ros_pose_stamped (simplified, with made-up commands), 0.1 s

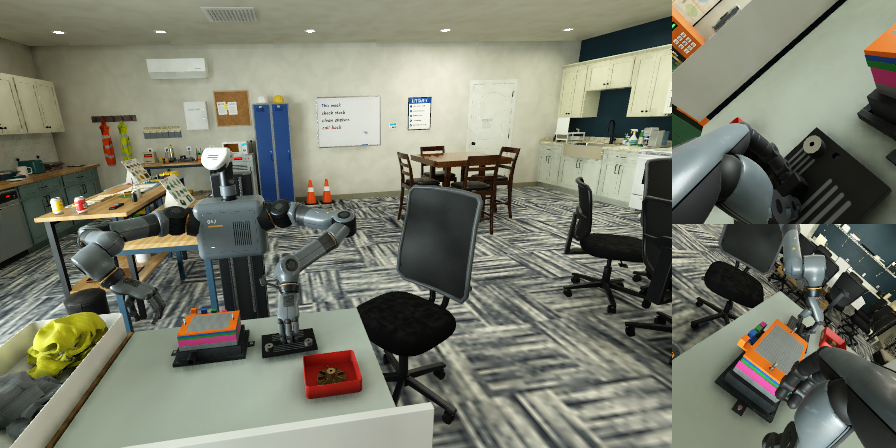R 584 -195 956, -1 -2 -100, 0 100 -2, 37, tips 17 20 123, 26 73 125, 6 74 125, -15 74 121. L 597 208 836, 1 0 -100, -100 6 -1, 11, tips 17 -32 123, 25 -60 124, 6 -58 125, -13 -56 122. Base. Camera 1587 236 1491, -95 14 -28, 15 99 -4
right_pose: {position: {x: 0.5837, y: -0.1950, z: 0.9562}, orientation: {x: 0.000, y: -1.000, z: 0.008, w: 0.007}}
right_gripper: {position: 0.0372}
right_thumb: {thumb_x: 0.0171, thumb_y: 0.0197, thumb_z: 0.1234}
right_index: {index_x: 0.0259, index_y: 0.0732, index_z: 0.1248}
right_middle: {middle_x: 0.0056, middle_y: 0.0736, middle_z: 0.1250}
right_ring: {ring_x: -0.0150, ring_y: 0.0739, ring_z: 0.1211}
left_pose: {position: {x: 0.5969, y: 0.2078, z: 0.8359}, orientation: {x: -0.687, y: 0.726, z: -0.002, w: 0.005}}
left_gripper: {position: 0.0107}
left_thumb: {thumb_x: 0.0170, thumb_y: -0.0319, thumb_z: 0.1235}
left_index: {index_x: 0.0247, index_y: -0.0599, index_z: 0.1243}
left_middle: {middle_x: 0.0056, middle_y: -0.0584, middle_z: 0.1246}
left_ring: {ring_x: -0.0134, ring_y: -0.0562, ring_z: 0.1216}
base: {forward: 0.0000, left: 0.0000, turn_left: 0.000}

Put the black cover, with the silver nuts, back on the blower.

right_pose: {position: {x: 0.5834, y: -0.1951, z: 0.9563}, orientation: {x: 0.000, y: -1.000, z: 0.008, w: 0.007}}
right_thumb: {thumb_x: 0.0168, thumb_y: 0.0198, thumb_z: 0.1238}
right_index: {index_x: 0.0256, index_y: 0.0735, index_z: 0.1248}
right_middle: {middle_x: 0.0056, middle_y: 0.0736, middle_z: 0.1251}
right_ring: {ring_x: -0.0153, ring_y: 0.0737, ring_z: 0.1211}
left_pose: {position: {x: 0.5965, y: 0.2076, z: 0.8402}, orientation: {x: -0.687, y: 0.726, z: -0.002, w: 0.005}}
left_gripper: {position: 0.0000}
left_thumb: {thumb_x: 0.0188, thumb_y: -0.0508, thumb_z: 0.1170}
left_index: {index_x: 0.0237, index_y: -0.0496, index_z: 0.1204}
left_middle: {middle_x: 0.0056, middle_y: -0.0534, middle_z: 0.1224}
left_ring: {ring_x: -0.0134, ring_y: -0.0533, ring_z: 0.1203}
